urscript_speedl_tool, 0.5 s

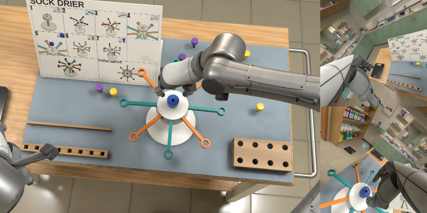R 43 907 376, 0 100 1, -100 0 2, 30, tips 13 19 134, 16 83 136, 7 47 80, -11 44 71. L -282 682 157, 0 100 0, 64 0 -77, 104, tips 9 10 133, 25 -112 135, 6 -113 135, -11 -113 131. Base. Camera 1165, 0 94 35, 100 -1 0

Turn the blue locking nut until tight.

speedl(in_tool([0.001, 0.002, 0.008, -0.01, -0.01, -1.56]), a=5) # right
rq_move(182) # right
set_thumb([0.000, 0.000, 0.000]) # right
set_index([0.000, 0.000, 0.000]) # right
set_middle([0.000, 0.000, 0.000]) # right
set_ring([0.000, 0.000, 0.000]) # right
speedl(in_tool([0.000, 0.000, 0.000, 0.00, 0.00, 0.00]), a=5) # left
rq_move(0) # left
set_thumb([0.000, 0.000, 0.000]) # left
set_index([0.000, 0.000, 0.000]) # left
set_middle([0.000, 0.000, 0.000]) # left
set_ring([0.000, 0.000, 0.000]) # left
set_base([0.000, 0.000, 0.000])
